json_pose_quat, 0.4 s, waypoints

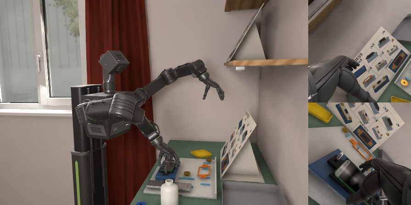R 418 -44 47, 0 -5 -100, 97 26 -1, 75, tips 12 -3 105, 20 89 104, 6 81 105, -8 35 53, -18 33 47. L 559 270 344, 0 0 -100, -100 0 0, 81, tips 13 10 103, 18 -89 104, 3 -90 105, -11 -90 102, -24 -88 86. Base. Camera 939 -1207 527, -45 88 -13, 89 45 -2
{"right": {"position": [0.418, -0.044, 0.047], "rotation": [0.017, 0.609, 0.792, -0.022], "gripper": 0.075, "thumb": [0.012, -0.003, 0.105], "index": [0.020, 0.089, 0.104], "middle": [0.006, 0.081, 0.105], "ring": [-0.008, 0.035, 0.053], "little": [-0.018, 0.033, 0.047]}, "left": {"position": [0.559, 0.270, 0.344], "rotation": [0.001, 0.707, -0.707, -0.001], "gripper": 0.081, "thumb": [0.013, 0.010, 0.103], "index": [0.018, -0.089, 0.104], "middle": [0.003, -0.090, 0.105], "ring": [-0.011, -0.090, 0.102], "little": [-0.024, -0.088, 0.086]}, "base": [0.000, 0.000, 0.000]}

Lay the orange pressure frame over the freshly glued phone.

{"right": {"position": [0.419, -0.044, 0.051], "gripper": 0.070, "thumb": [0.012, -0.002, 0.105], "index": [0.020, 0.081, 0.105], "ring": [-0.008, 0.034, 0.054], "little": [-0.018, 0.033, 0.049]}}
